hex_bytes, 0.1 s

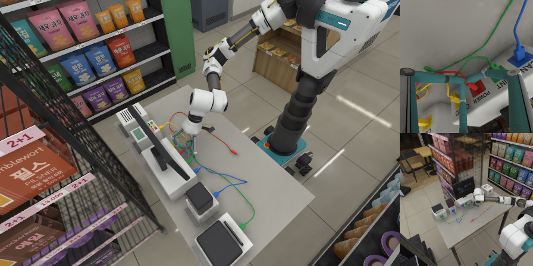R -124 781 471, -33 92 -23, -49 -37 -79, 3, tips 0 -10 167, 6 0 167, -6 -6 166. Base. Camera 801, -5 80 60, 100 6 0

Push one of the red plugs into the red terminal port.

7F57F8809800800800DF3800800800800800800800800800800800800
